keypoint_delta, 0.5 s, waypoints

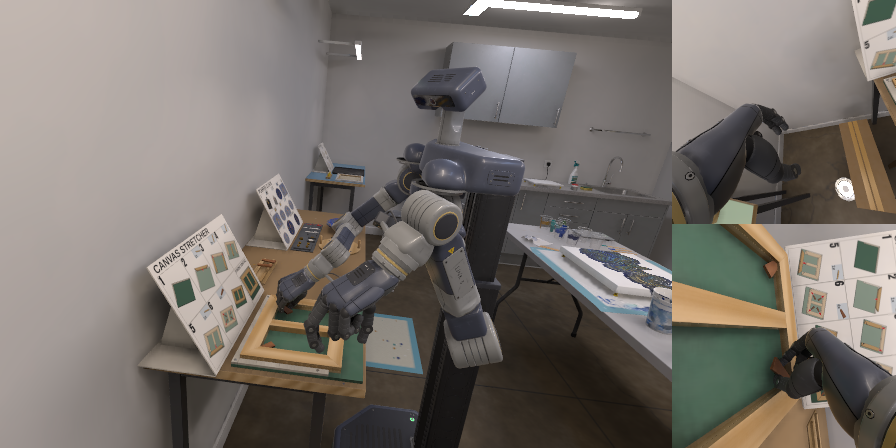R -99 601 973, -27 90 34, -77 1 -64, 6, tips 14 32 124, 16 61 126, 6 44 67, -10 42 60, -22 40 55. L 40 344 484, -1 100 0, 95 1 32, 58, tips 15 -10 125, 23 -83 125, 7 -83 125, -10 -40 66, -22 -39 59. Base. Camera 626, 3 31 95, 100 -9 0

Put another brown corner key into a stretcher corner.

R496500504496500496505500503t502504499i500496499m500500501r500500500l500500500 L500500500504500501496500499t500500500i500500500m500500500r500500500l500500500 B500500500
